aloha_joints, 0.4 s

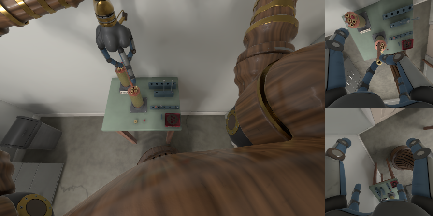R joints 30 107 84 116 72 87 -57, 108 -751 427, 0 0 -100, 0 100 0, 195, tips 0 -110 179, 109 0 179, 0 109 179, -109 0 179. L joints 25 96 -81 112 -81 96 5, 564 -20 401, 0 0 -100, 12 -99 0, 10, tips 0 15 178, 115 0 177, 0 -14 178, -115 0 177. Torso joints 466. Base. Camera 94 -26 828, 39 -16 -91, -37 -93 0
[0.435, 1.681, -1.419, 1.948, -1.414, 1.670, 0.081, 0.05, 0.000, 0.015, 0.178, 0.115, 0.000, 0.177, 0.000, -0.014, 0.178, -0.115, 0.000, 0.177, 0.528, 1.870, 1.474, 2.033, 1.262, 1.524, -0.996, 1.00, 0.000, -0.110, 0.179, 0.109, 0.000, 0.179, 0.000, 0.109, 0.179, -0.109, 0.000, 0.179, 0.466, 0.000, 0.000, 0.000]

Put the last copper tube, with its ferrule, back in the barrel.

[0.433, 1.675, -1.430, 1.952, -1.424, 1.662, 0.085, 0.00, 0.000, -0.001, 0.167, 0.115, 0.000, 0.177, 0.000, 0.010, 0.163, -0.115, 0.000, 0.177, 0.527, 1.870, 1.474, 2.033, 1.262, 1.524, -0.996, 1.00, 0.000, -0.110, 0.179, 0.109, 0.000, 0.179, 0.000, 0.109, 0.179, -0.109, 0.000, 0.179, 0.466, 0.000, 0.000, 0.000]
